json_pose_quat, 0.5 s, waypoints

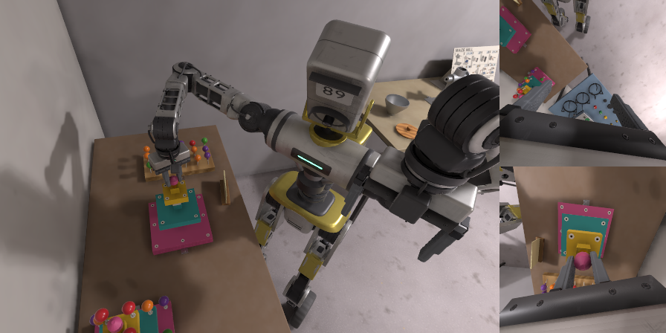R 294 -353 256, -1 0 -100, 96 -28 -1, 29. L 345 209 606, 0 0 -100, 0 100 0, 110. Base. Camera 676 163 962, -60 -37 -71, -60 80 9
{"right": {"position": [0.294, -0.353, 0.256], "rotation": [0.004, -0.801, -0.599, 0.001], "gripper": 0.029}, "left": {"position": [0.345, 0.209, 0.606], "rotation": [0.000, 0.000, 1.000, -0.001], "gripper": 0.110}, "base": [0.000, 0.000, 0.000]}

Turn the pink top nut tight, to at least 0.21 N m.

{"right": {"position": [0.295, -0.353, 0.257], "rotation": [0.001, -0.811, -0.585, 0.004], "gripper": 0.039}}
